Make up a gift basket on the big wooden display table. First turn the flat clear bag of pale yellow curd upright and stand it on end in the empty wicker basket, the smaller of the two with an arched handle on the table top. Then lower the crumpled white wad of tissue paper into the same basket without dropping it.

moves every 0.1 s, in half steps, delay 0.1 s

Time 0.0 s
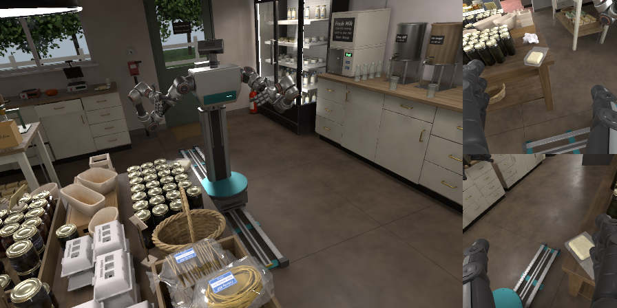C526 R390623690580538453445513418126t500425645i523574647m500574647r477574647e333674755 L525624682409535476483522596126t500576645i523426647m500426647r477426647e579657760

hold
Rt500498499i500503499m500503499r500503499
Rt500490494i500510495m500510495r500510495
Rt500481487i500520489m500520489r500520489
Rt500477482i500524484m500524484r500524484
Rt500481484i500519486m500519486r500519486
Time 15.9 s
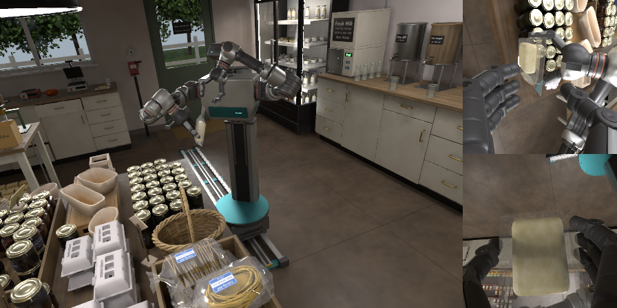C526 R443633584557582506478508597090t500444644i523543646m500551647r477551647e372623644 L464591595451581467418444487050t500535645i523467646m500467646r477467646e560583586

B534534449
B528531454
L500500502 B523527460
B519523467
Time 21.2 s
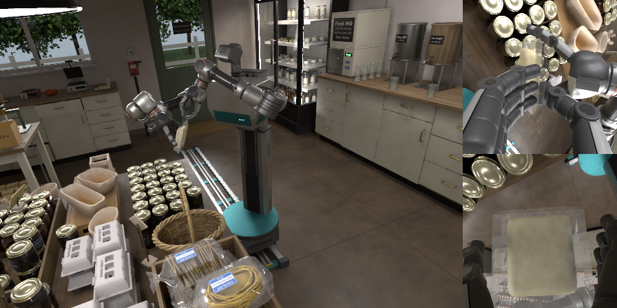C526 R426632570557582492504508600126t500420643i523578645m500578645r477578645e372623646 L438605572446582479416447511000t500507645i523492646m500492647r477491646e533590542

hold
hold
hold
hold
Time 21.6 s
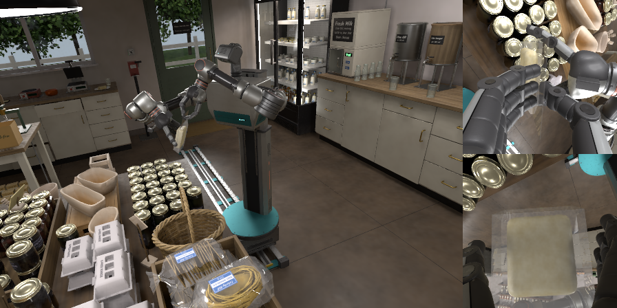C526 R426632570557582492504508600126t500420643i523578645m500578645r477578645e372623646 L438605572446582479416447511000t500507645i523492646m500492647r477491646e533590542

hold
hold
hold
hold
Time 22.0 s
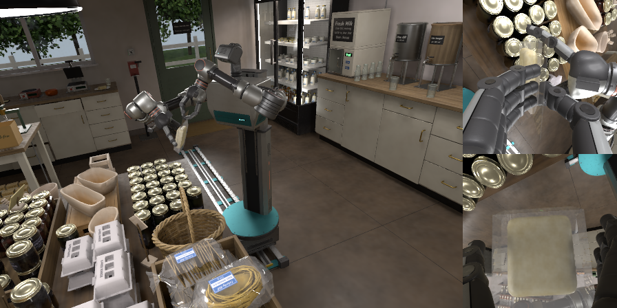C526 R426632570557582492504508600126t500420643i523578645m500578645r477578645e372623646 L438605572446582479416447511000t500507645i523492646m500492647r477491646e533590542

Lt500489494m500507496
R496494501
R489484502
R477464504
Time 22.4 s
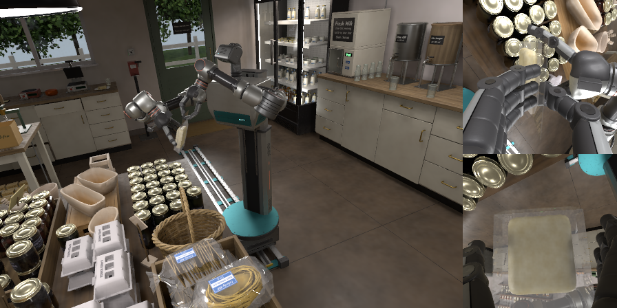C526 R425632570557582492504508600126t500420643i523578645m500578645r477578645e371622646 L438605572446582479416447511000t500507645i523492646m500492646r477491646e533590542

R460442506
R446432514499498504500
R440436523498496512500e479430522 Le500500500
R447460530496494520500e472428539 L503498494
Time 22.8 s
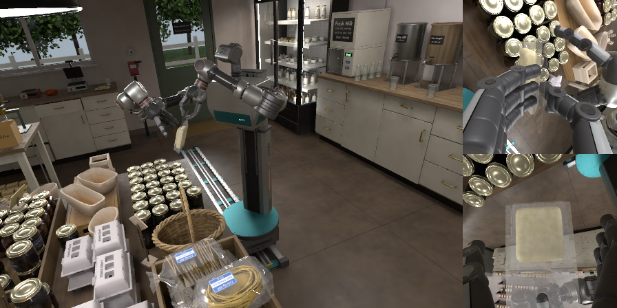C526 R415619573555583492502508600126t500420643i523578645m500578645r477578645e370615647 L438605572446582479416447511000t500508645i523492646m500492646r477491646e533590542

R460500539495492527500e471454545 L509500483500498500500
R472528541493492533500 L519502465500496500500
R476538540493490535500 L530504441502494502500
R478540540493490535500 L540504422502492502500
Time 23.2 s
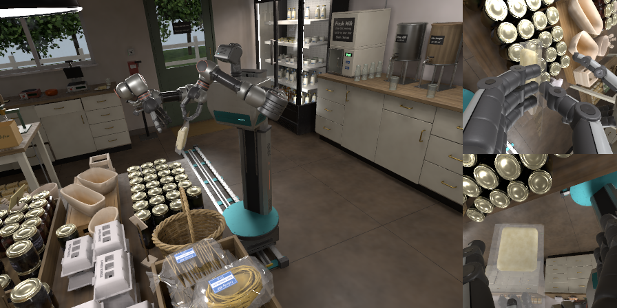C526 R406620581536593490494513599126t500420643i523578645m500578645r477578645e364604656 L441605566446582478416447509000t500508645i523492646m500492646r477491646e537591541

R480538541493490533500 L544504413502492502500
R479536543495490534500 L544506409502490502500
R477538544495490536500 L544506409502490502500
R477540544493490533500 L546506411502490502500
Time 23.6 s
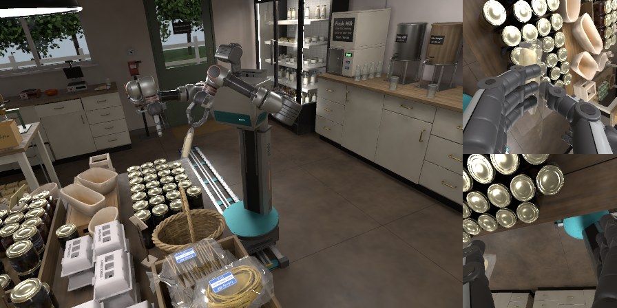C526 R401629590511598487483515597126t500420643i523578645m500578645r477578645e359604665 L451607546447581476416445502000t500508645i523492646m500492646r477491646e551597539

R477540542493490533500 L546506409502490502500
R477540542493490533500 L544506409502490502500
R479538543495490534500 L544506409502490502500
R477542544495490536500 L544506411502490502500
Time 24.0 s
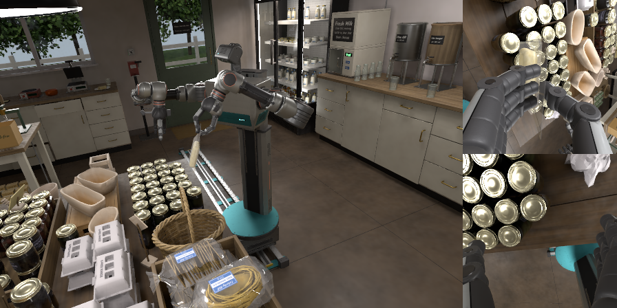C526 R395638600487597481471515595126t500420643i523578645m500578645r477578645e355604674 L461608526447581474417444495000t500508645i523492646m500492646r477491646e563601539

R475544546493490535500 L544506411502490502500t500489495i500507497m500506498
R474548550493490533500 L544504409502490502500
R471552553493490533500 L544504411500490502500
R468558557493490533500 L544506411500490502500
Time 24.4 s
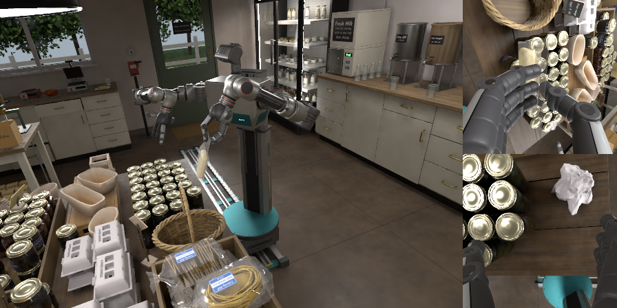C526 R388649610463589473460510591126t500420643i523578645m500578645r477578645e352606684 L471610505448581472419443488000t500508645i523492646m500492646r477491646e570604540

R465564562495492534500 L544506411502490502500
R465564564496492532500 L544504411502490502500
R466562561494492529500 L544504409502490502500
R472552550495492526500 L544506413500490502500
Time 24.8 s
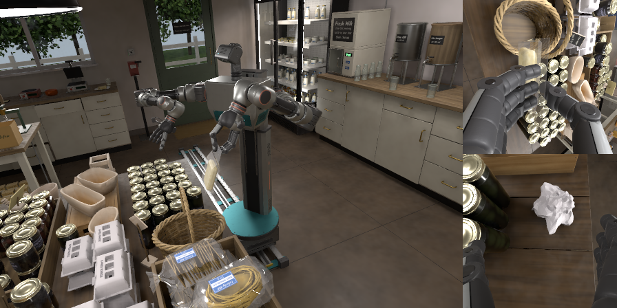C526 R380662624444576466452504588126t500420643i523578645m500578645r477578645e350611697 L481611485449580470421442481000t500508645i523492646m500492646r477491646e572605541

R481536535497494518500 L540504420500490502500
R490520518498498510500 L531504435500492502500
R496506507 L521502457500494502500
L511500478
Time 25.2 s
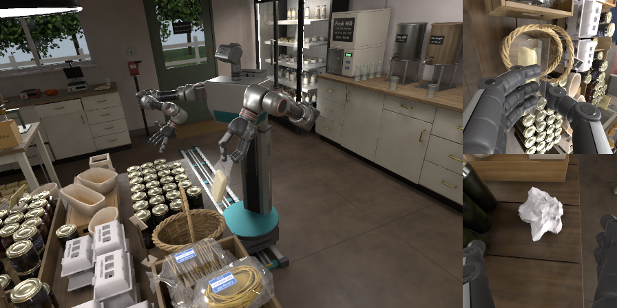C526 R376669630437568462448500586126t500420643i523578645m500578645r477578645e350615705 L489613468449580468423441476000t500508645i523493646m500492646r477491646e570605540

L504498493
R500500500
hold
hold
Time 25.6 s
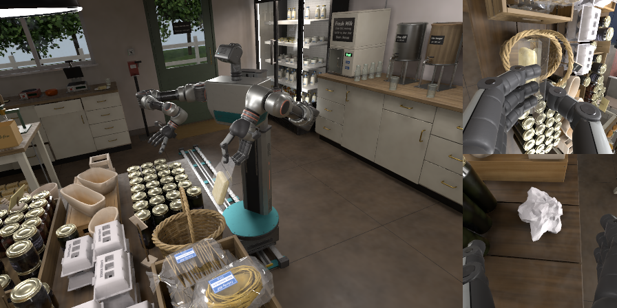C526 R376669631437568462449500586126t500420643i523578645m500578645r477578645e350615705 L490613466450580467423441475000t500508645i523493646m500492646r477491646e569604540

hold
hold
L500496502
hold
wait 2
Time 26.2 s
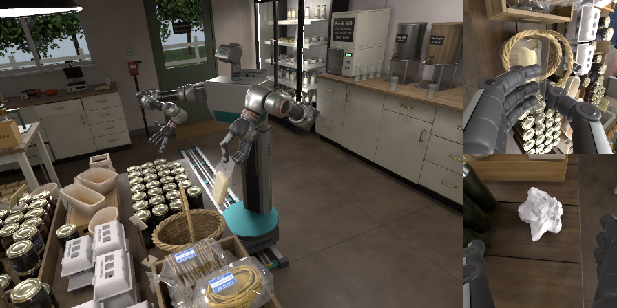C526 R376669630437568462449500586126t500420643i523578645m500578645r477578645e350615705 L490613466450580467423441475000t500508645i523493646m500492646r477491646e569604540

Rt500506502i500494502m500495502r500494502 L488502498
Rt500505502i500496502m500498501r500496502 L471506492500500498500
Rt500502501m500498501 L444514483501500496500
Rt500502501i500497501m500497501r500497501 L425522477501500496500
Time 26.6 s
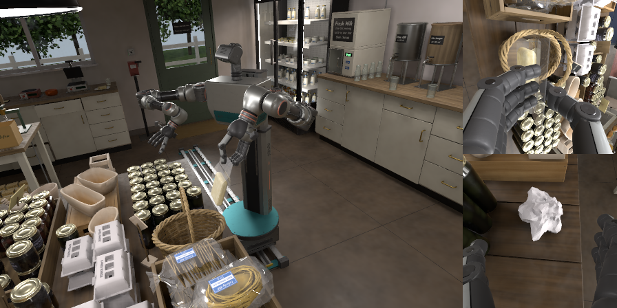C526 R377669630437568462449500586126t500424644i523575646m500575646r477575646e350615705 L487613466450580467423442475000t500508645i523493646m500492646r477491646e566604539

Rt500501500i500499500m500499500r500499500 L421536476501500496500
R498502500t500506503i500496502m500496502r500496502 L431552480501498496500
R494508497t500501500i500501500m500499500r500501500 L456568487
R485518491i500499500m500499500r500499500 L483580493
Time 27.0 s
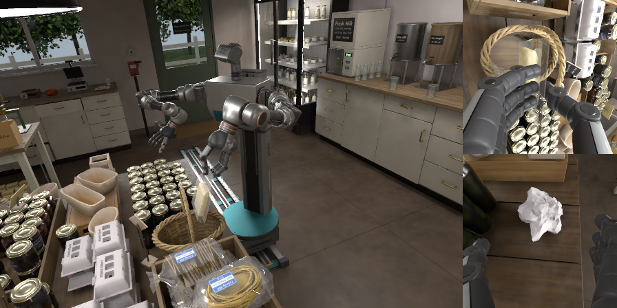C526 R376669630437568462449500586126t500426645i523573647m500573646r477573647e350615705 L471622461453583469421445474000t500508645i523493646m500492646r477491646e549603538

R473536482i500500499r500500499e501504504 L496586497
R458554473e504512503 L500586500
R449564468 L502582500
R445568467 L502576502
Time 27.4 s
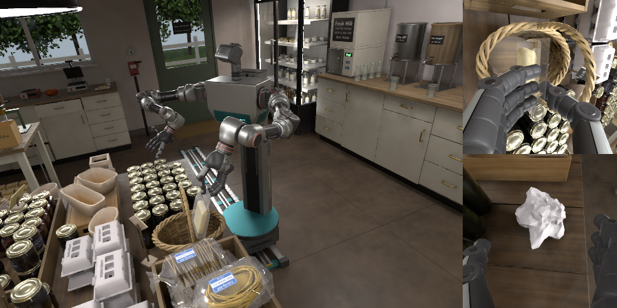C526 R370677626437568463449500586126t500426645i523572647m500572647r477572647e350617706 L468641460453582468421445474000t500508645i523493646m500492646r477491646e549613538

R452564472 L502560502
R463556479 L502546502
R471552482 L504538501
R474548485500500498500 L504536501
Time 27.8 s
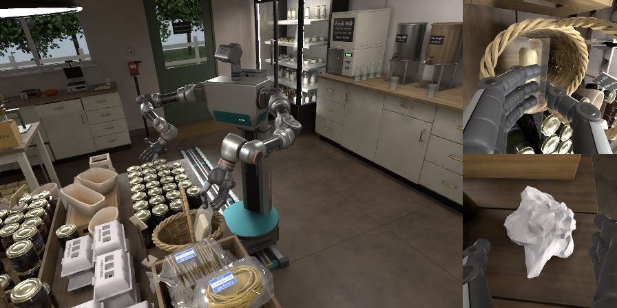C526 R360692620437568463449500586126t500426645i523572646m500572646r477572646e351622706 L469655460453582468421445474000t500508645i523493646m500492646r477491646e552620539

R482538490 L502532500
R489526494 L502524502
R494514497 L504514503
L502502500
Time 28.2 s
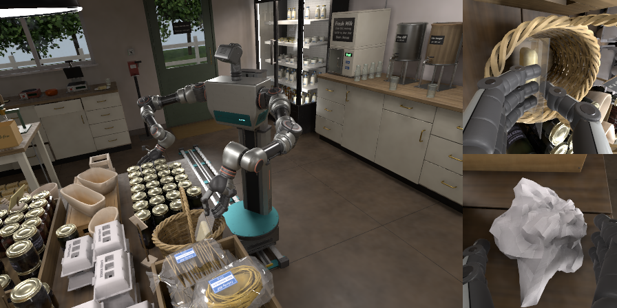C526 R355700617437569463449500586126t500426645i523572646m500572646r477572646e351626704 L469663460453582468421445474000t500508645i523493646m500492646r477491646e553624539

hold
hold
Rt500503500i500497500m500497500r500497500 L500500500
Rt500509500i500491500m500491500r500491500 L500504500
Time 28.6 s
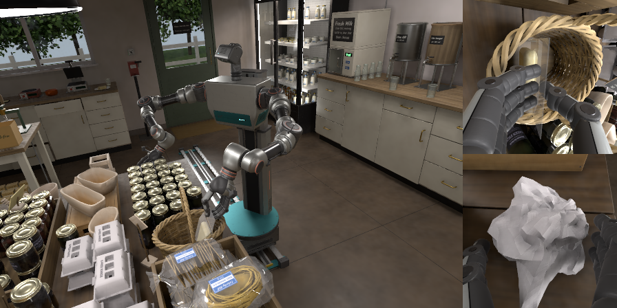C526 R355701617438569463449500586126t500426645i523572646m500572646r477572646e351626704 L469663460453582468421445474000t500508645i523493646m500492646r477491646e553624539

Rt500512500i500488500m500488500r500488500
Rt500511500i500488500m500488500r500488500
Rt500508500i500488500m500488500r500488500
Rt500506500i500488500m500488500r500488500
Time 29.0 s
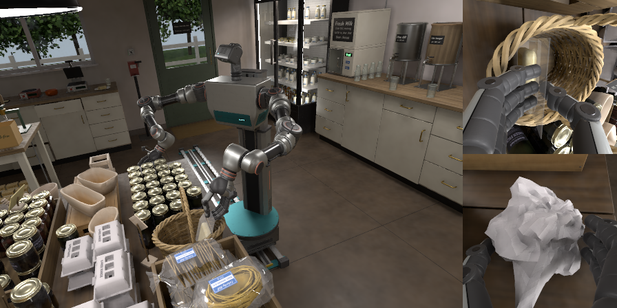C526 R355701617438569463449500586106t500437645i523560647m500560647r477560647e351626704 L469664460453582468421445474000t500508645i523493646m500492646r477491646e552625539

Rt500506500i500488500m500488500r500488500
Rt500508500i500488500m500488500r500488500
Rt500510500i500488500m500488500r500488500
Rt500504500i500488500m500488500r500488500
